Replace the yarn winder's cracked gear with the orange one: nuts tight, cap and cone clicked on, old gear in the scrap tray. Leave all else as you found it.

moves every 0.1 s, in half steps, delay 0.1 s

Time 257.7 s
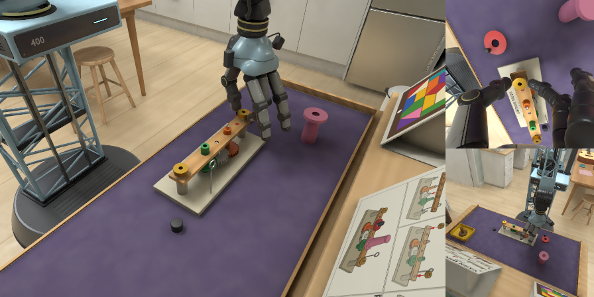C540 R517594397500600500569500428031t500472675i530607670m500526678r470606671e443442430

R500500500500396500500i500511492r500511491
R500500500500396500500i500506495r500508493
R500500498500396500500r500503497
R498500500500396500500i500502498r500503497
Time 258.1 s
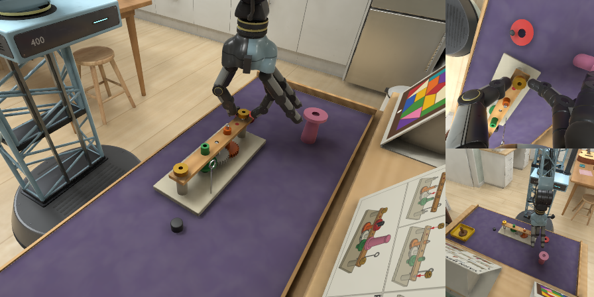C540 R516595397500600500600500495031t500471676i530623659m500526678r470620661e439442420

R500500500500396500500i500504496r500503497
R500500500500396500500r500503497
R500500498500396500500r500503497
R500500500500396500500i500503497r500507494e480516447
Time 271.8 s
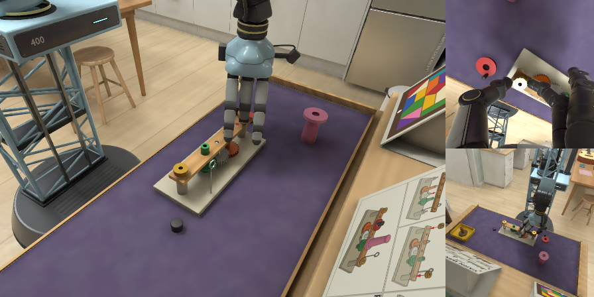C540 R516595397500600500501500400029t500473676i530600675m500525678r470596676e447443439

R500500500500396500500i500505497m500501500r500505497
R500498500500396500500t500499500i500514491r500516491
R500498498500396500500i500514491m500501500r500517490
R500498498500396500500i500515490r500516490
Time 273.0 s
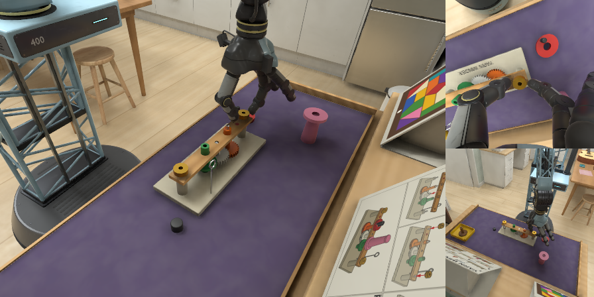C540 R516595397500600500577500564032t500471676i530624657m500526678r470624657e435444412

R500500500500396500500
R500500500500396500500t500502500m500498500
R500500500500396500500t500504500m500496500
R500500498500414500500t500504500e482520456
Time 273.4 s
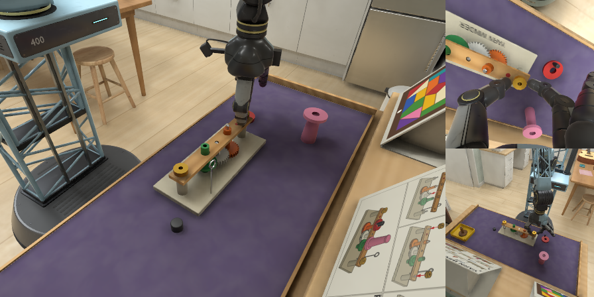C540 R516595397500600500512500599030t500472676i530624657m500526678r470624657e431447402

R500500500500486500500t500501500m500499500
R500500500500562500500t500504499i500498501m500493498r500497503
R500500502500600500500t500508497i500494505m500487495r500494505
R500500500500606500500t500510496i500491507m500483494r500493506
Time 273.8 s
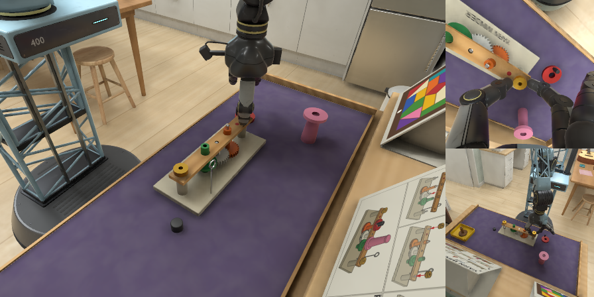C540 R516595397500600500524500597024t500475675i530619662m500522677r470622659e431447402

R500498500500606500500i500492506m500486495r500492506
R500498500500606500500t500510497i500495504m500485495r500492506
R500498500500606500500i500498501r500492506
R500498500500606500500r500492505
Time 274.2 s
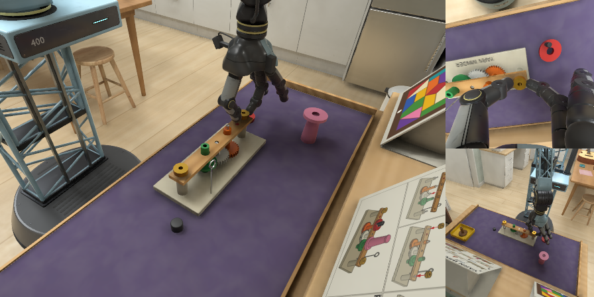C540 R516595397500600500579500561023t500476675i530609670m500522677r470614665e435445410

R500498500500604500500r500492505
R500498500500604500500i500495503r500492505
R500498500500604500500i500493504r500492505
R500498500500604500500r500492504
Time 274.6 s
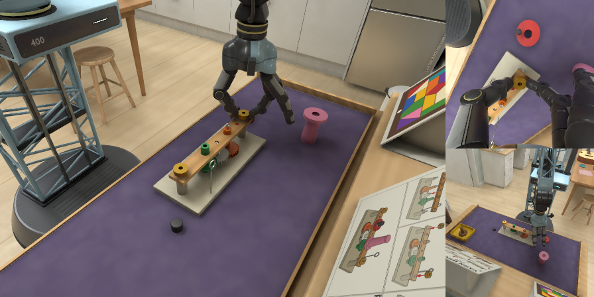C540 R516595397500600500600500490023t500476675i530606671m500522677r470604672e439443419

R500498500500604500500
R500498500500606500500i500496502r500495502
R500498500500606500500
R500498500500604500500
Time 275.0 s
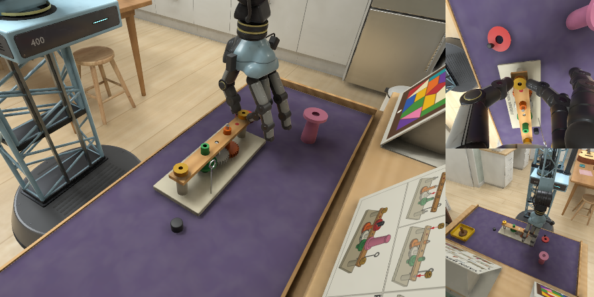C540 R516595397500600500566500425023t500476675i530601674m500522677r470597675e443442428

R500498500500604500500i500497501r500498501
R500498500500604500500
R500498502500604500500
R500498500500604500500t500506498m500491497
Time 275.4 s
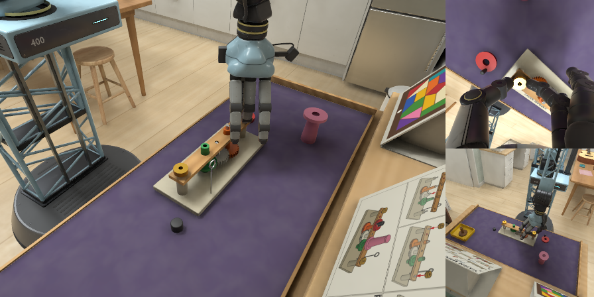C540 R516595397500600500487500401023t500476675i530597675m500522677r470595676e448443440

R500498502500604500500t500501500i500501500m500498500r500501500
R500498502500596500500t500499500m500501500
R500500500500560500500
Rt500498500m500500499
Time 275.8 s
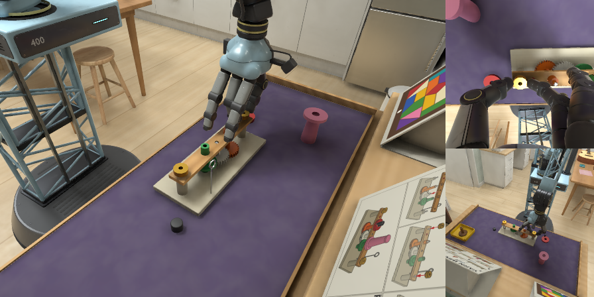C540 R516595397500600500431500427026t500475675i530598675m500525678r470596676e451444448

hold
Rt500498500m500500499
R500500502500490500500
R500500500498454500500
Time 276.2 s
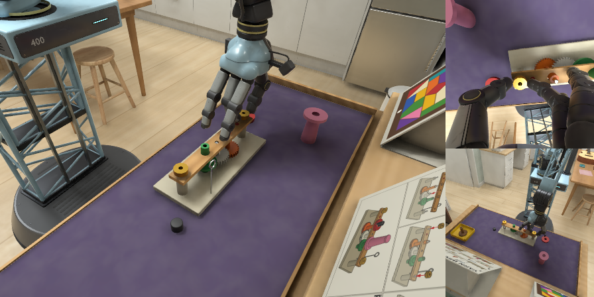C540 R516595397500600500432500427029t500473675i530598675m500525677r470596676e451444447

R498498500498416500500
R498498500500398500500e477488449
R500500500500394500500
R500500498500394500500
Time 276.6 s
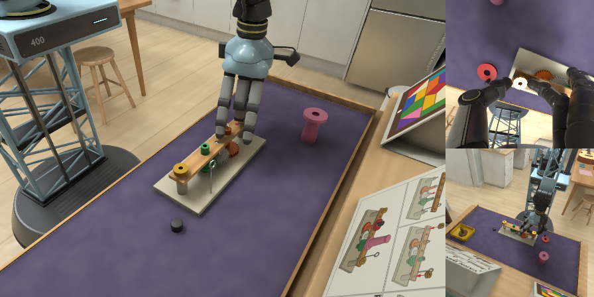C540 R516595397500600500491500400029t500472675i530598675m500525677r470596676e447443439

R500500500500396500500i500508496m500500501r500508496
R500498500500396500500i500512493m500501501r500513493
R500498498500396500500
R500500500500396500500t500499500i500512492r500514491
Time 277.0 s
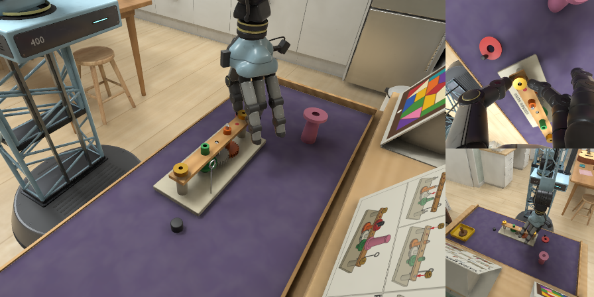C540 R516595397500600500562500422030t500472675i530608670m500526678r470606671e443442430

R498500498500396500500i500513491m500501500r500514490
R498500500500396500500i500512491r500513490
R500500500500396500500t500499500i500508493r500509493
R500500500500396500500i500505496
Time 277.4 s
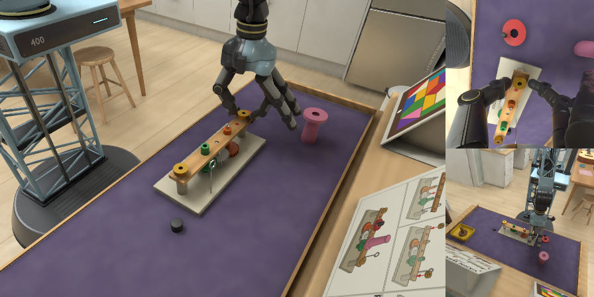C540 R516595397500600500597500476031t500472676i530621661m500526678r470620661e440442423

R500500498500396500500i500503497r500503498
R498500498500396500500
R500500500498394500500
R500500500498396502500r500502498
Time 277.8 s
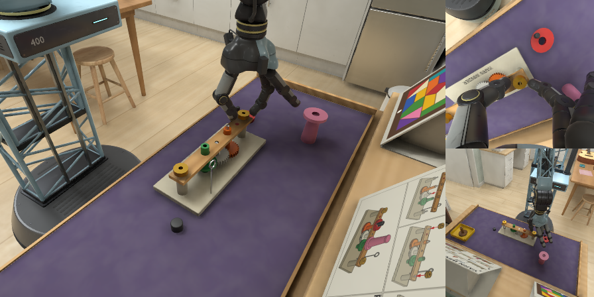C540 R516595397501600500587500549032t500471676i530624657m500527678r470623658e436443414

R500500500500396502500r500502498
R500500498500396500500
R498500498500396500500t500502500m500498500
R500500500500396500500t500504500m500496500e478522447
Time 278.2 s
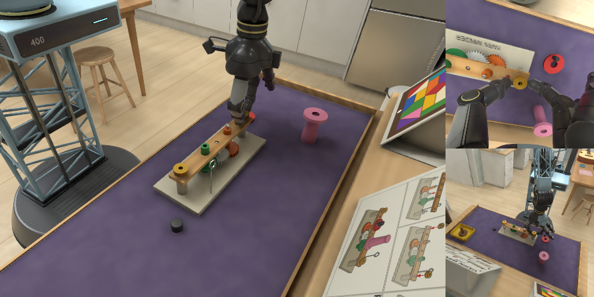C540 R516595397500600500521500598032t500471676i530625657m500526678r470622659e431447402

R502500500500414500500t500504500
R500502498500488500500t500500501m500499500r500502498
R500500502500562500500t500503499i500498502m500494498r500501499
R500498502500600500500t500507498i500493506m500488496r500498502
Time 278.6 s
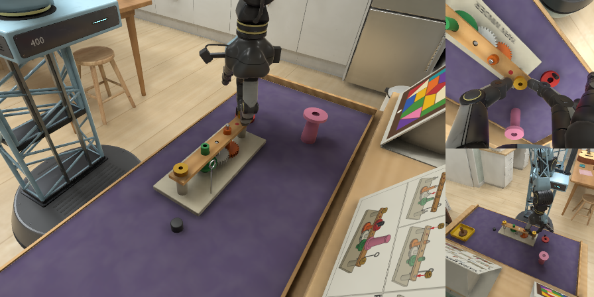C540 R516595397500600500497500600028t500474676i530625657m500525678r470622659e430449398

R500500500502606500500t500511496i500493506m500483494r500494505
R500500498502606500500i500492506r500492507
R500498500500606500500t500510497i500492506m500484495r500491506
R500498500500606500500i500492506r500493505
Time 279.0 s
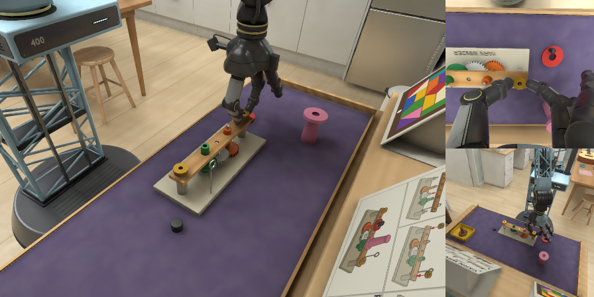C540 R516595397500600500573500568023t500476675i530615664m500522677r470613667e435445409

R500498500500606500500i500492505r500493505
R500498500500604500500i500492505r500492505
R500498500500604500500i500492505r500495503
R500498500500604500500i500492505r500499500
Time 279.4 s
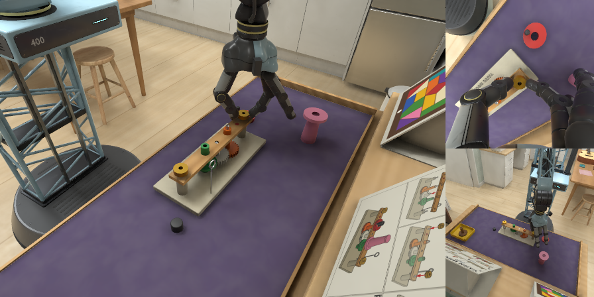C540 R516595397500600500600500509023t500475675i530607670m500522677r470605672e437443417

R500500500500604500500i500492504r500498501
R500498502500604500500
R500498500500604500500i500496502r500495502
R500500500500604500500i500496501
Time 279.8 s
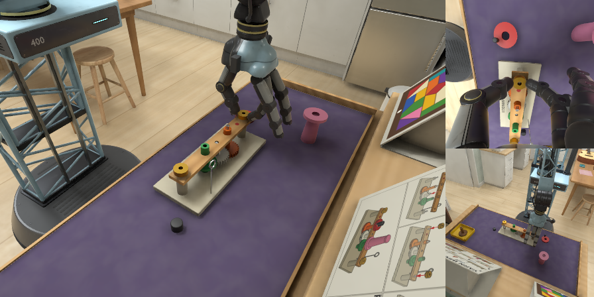C540 R516595397500600500579500439023t500475675i530598675m500522677r470603673e441442426

R500500502500604500500i500497501r500497501
R500498502500606500500r500495502
R500498502500606500500
R500500502500604500500
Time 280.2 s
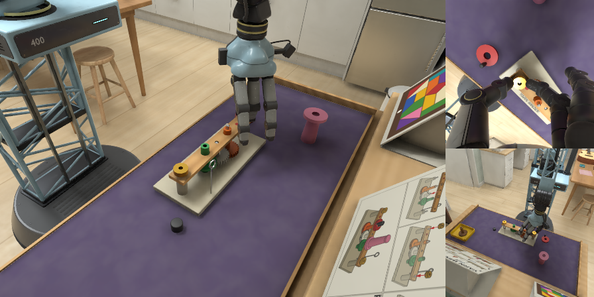C540 R516595397500600500506500400023t500476675i530595676m500522677r470596675e447443437

R500500500500604500500t500506498m500490497r500499500
R500500502500604500500t500501500m500498500r500502499
R500498502500586500500t500499500m500501500
R500500502500512500500
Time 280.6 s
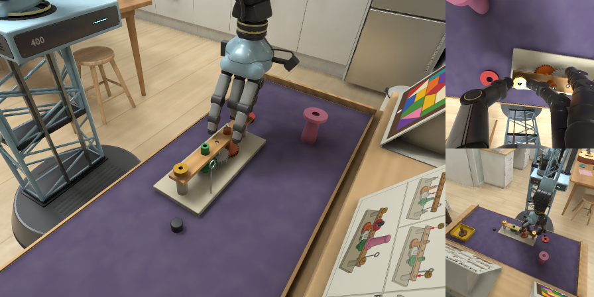C540 R516595397500600500444500417025t500475676i530595676m500523678r470596675e450444444

R500500500500438500500t500499500m500500499
R500500498500400500500t500498500
R500500498500394500500t500497500m500501500
R498500500498394500500m500501500e477494449
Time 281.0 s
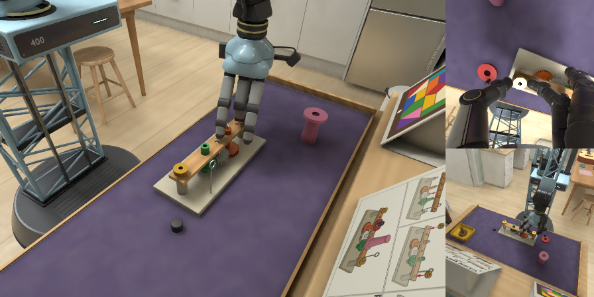C540 R516595397500600500482500402028t500474676i530595676m500525678r470597675e448443442

R498500500500394500500
R500498500500396500500i500505498r500505498
R500500498500396500500
R500500500500396500500i500514493m500501500r500512493
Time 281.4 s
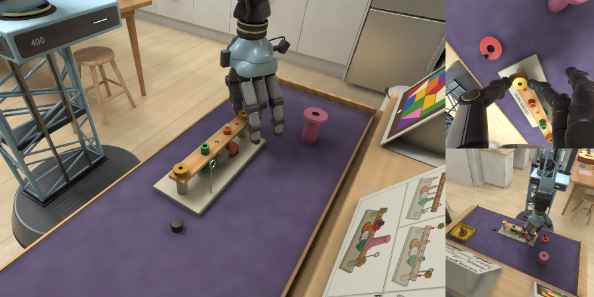C540 R517595397500600500562500421030t500472676i530598675m500526678r470601674e443442430

R498500498500396500500t500499500i500516490r500516490
R500500498500396500500i500516490r500516489
R500500500500396500500i500515489r500513490
R500500500500396500500i500511492r500509493
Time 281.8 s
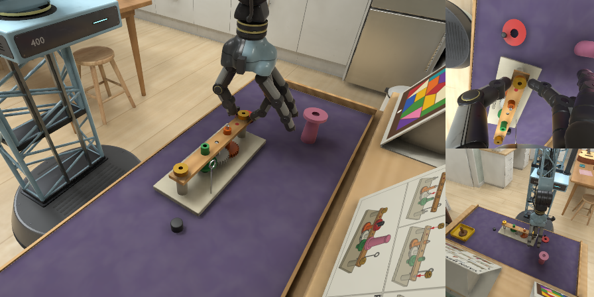C540 R516595397500600500597500476032t500471676i530615665m500526678r470616664e440442423

R500500500500396500500i500507494r500506495
R498500498500394500500
R498500498500396500500i500502498r500502499
R498500500500396500500
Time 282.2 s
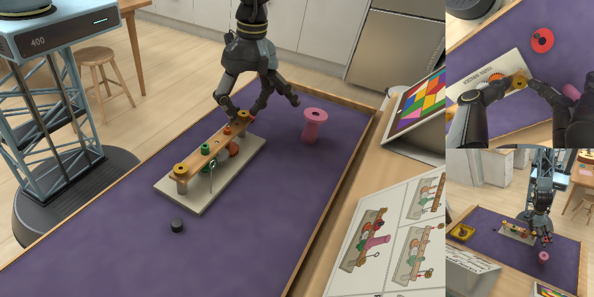C540 R516595397500600500582500557032t500471676i530624658m500526678r470624657e435444411

R500500500498396500500
R502500500498396500500
R500500500500396500500t500503500m500498500
R500500500500396502500t500505500m500496500
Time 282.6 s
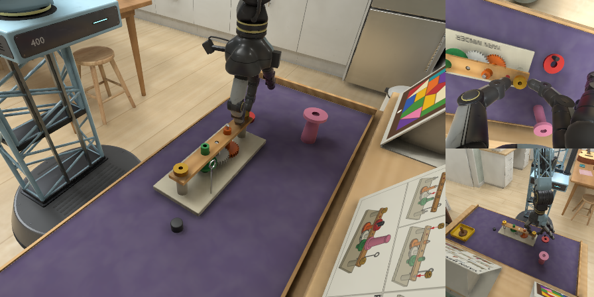C540 R516595397500600500521500598032t500471676i530624657m500526678r470625657e431447402

R500500498500406500500m500496500
R500500500500442500500t500502500
R500500500500478500500t500504498i500496504m500492497r500496504
Rt500508497i500493506m500485495r500493506
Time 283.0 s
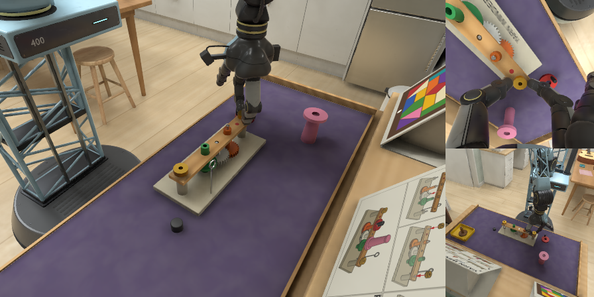C540 R516595397500600500476500597026t500475676i530624657m500524678r470625657e429449396

Rt500510497i500493506m500483494r500493506
R500500500500510500500t500511497i500492506m500483494r500492506
R500500500500546500500i500492506r500492506
R500500500500584500500i500492506r500492506
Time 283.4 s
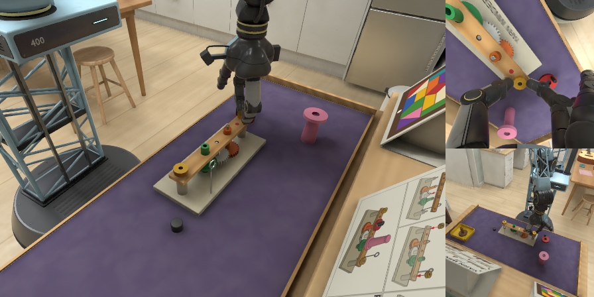C540 R516595397500600500481500598023t500476675i530616664m500523677r470616664e429449397

R500500500500604500500i500492505r500492505
R500500500500606500500i500492505r500492505
R500498500502604500500i500493504r500493504
R500498500500604498500i500493504r500493504
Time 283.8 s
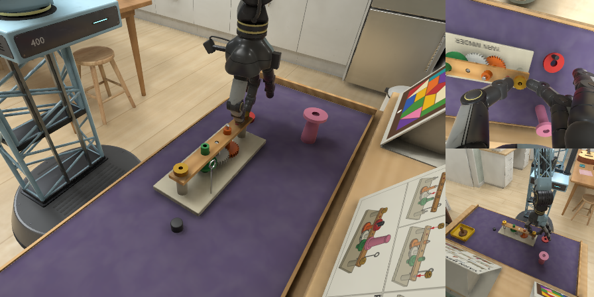C540 R516595397500600500559500581023t500476675i530605671m500523677r470605671e434445408

R500500500500606500500
R500500500500606500500i500495502r500495502
R500500500502604500500
R500498500500604500500i500496501r500496501e517492538
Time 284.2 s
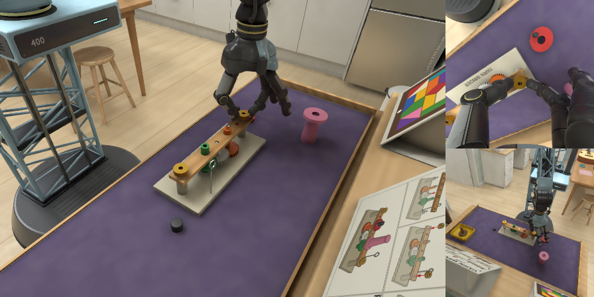C540 R516595397500600500598500519023t500476675i530598675m500522677r470598675e438443417

R500500500500604500500i500496502r500496502
R500500500500604500500
R500498502500604500500
R502498502500606500500
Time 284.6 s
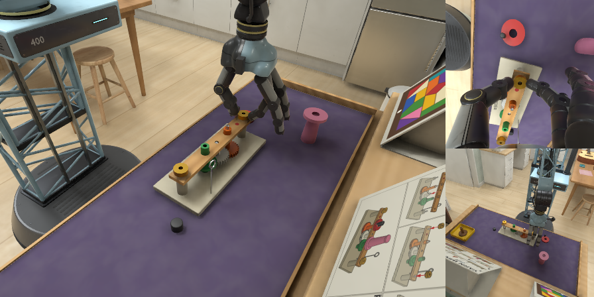C540 R516595397500600500585500447023t500476675i530595676m500522677r470595676e441442425

R500500500500606500500
R500500500500604498500
R500500500500604498500
R500498500500604500500
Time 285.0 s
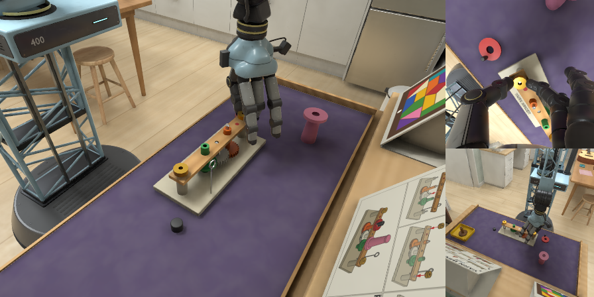C540 R516595397500600500534500406023t500476675i530594677m500522677r470594677e444442432

R500500500500604500500
R502500502500604500500t500506498m500490497
R500500500500604500500t500501500m500498500
R500500500500586500500t500499500m500501500
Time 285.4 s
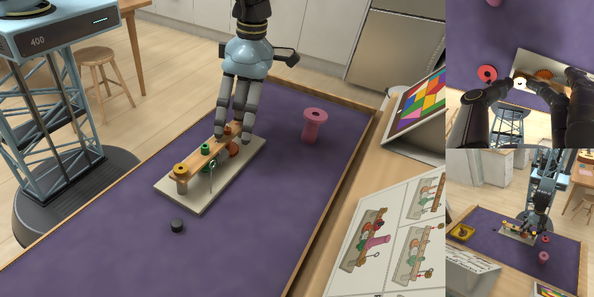C540 R516595397500600500460500408023t500476675i530594677m500523678r470594677e448443441

R500500500500512500500
R500500500498438500500t500499500
R500500498498398500500t500498500m500500499
R498500500500392500500t500497500m500501500
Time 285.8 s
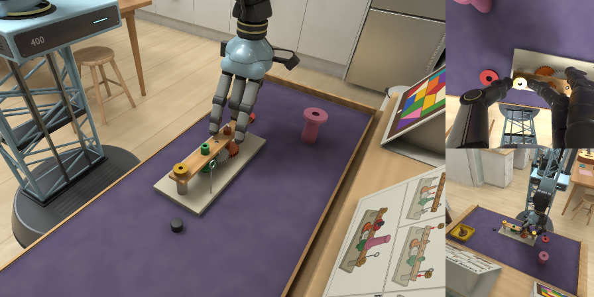C540 R517595397500600500464500407027t500474676i530594677m500525678r470594677e449443443

R498500500500392500500m500502500
R500498498500392500500
R500498500500392500500i500507497r500507497
R500498500500394500500t500499500i500517491r500517491
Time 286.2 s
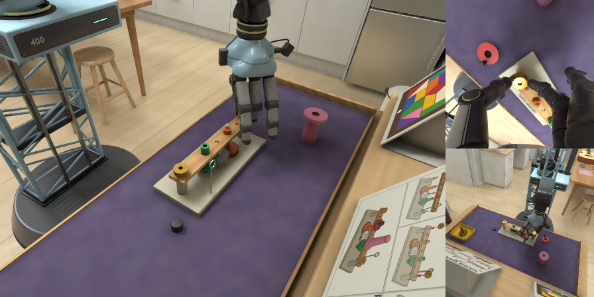C540 R516595397500600500548500413031t500472676i530596676m500526678r470596676e444442432

R500500500500394500500i500517490r500517490
R500500500500394500500i500516490r500516490
R500500498500394500500i500514490r500514490
R498500498500394500500i500511491r500511491
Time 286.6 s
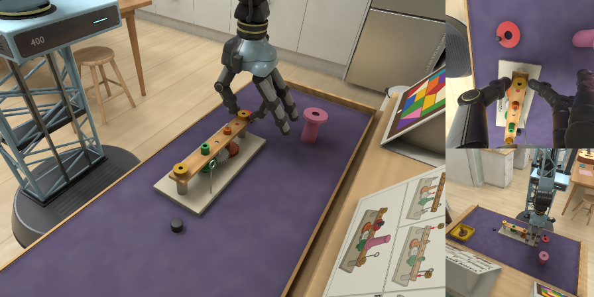C540 R516595397500600500592500461032t500471676i530615665m500526678r470615665e441442425

R500500500498392500500t500504500i500507494m500497500r500507494
R500500500498392500500t500505500m500496500
R500500500500432500500i500504496m500496500
R498500498502512500500t500502499i500502498m500497499
